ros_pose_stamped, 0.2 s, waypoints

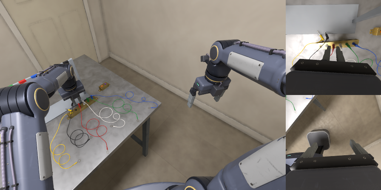R 366 -358 1069, 0 0 -100, 0 -100 0, 110. L 662 186 895, 10 5 -99, 40 -91 0, 18. Camera 50 -22 1540, 65 -17 -74, -26 -97 0
right_pose: {position: {x: 0.3663, y: -0.3583, z: 1.0686}, orientation: {x: -1.000, y: 0.000, z: 0.001, w: 0.001}}
right_gripper: {position: 0.1100}
left_pose: {position: {x: 0.6621, y: 0.1864, z: 0.8952}, orientation: {x: -0.977, y: -0.206, z: -0.054, w: 0.013}}
left_gripper: {position: 0.0177}

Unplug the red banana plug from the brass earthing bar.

right_pose: {position: {x: 0.3660, y: -0.3583, z: 1.0687}, orientation: {x: -1.000, y: 0.000, z: 0.001, w: 0.001}}
left_pose: {position: {x: 0.6621, y: 0.1863, z: 0.8775}, orientation: {x: -0.977, y: -0.206, z: -0.052, w: 0.009}}
